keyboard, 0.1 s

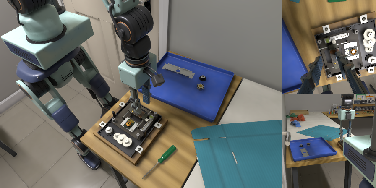R -28 496 390, 1 100 -1, -59 0 -80, 38. Base. Camera 585, -5 75 65, 100 6 0

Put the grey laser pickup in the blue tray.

> a4 f6 s2
